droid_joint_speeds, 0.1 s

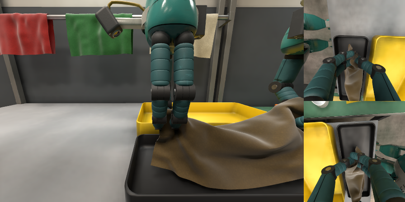R joints 101 86 -64 139 -74 88 77, 336 -217 81, -3 1 -100, -100 0 3, 0, tips 0 -8 145, 12 -3 145, -12 5 147. L joints 119 39 -73 118 -78 88 104, 338 -20 81, -3 0 -100, 100 -1 -3, 0, tips 0 6 146, 12 -8 147, -12 -8 146. Torso joints 413. Base. Head 0 13. Camera 194 0 135, 98 0 -22, 0 -100 0

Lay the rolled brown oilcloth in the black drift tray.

[-0.03, 0.03, 0.01, 0.13, -0.02, -0.04, 0.09, 1.00, 0.000, 0.000, 0.000, 0.000, 0.000, 0.000, 0.000, 0.000, 0.000, -0.01, 0.01, 0.00, 0.13, -0.01, -0.03, 0.12, 1.00, 0.000, 0.000, 0.000, 0.000, 0.000, 0.000, 0.000, 0.000, 0.000, 0.000, 0.000, 0.000, 0.00, 0.00, 0.00]
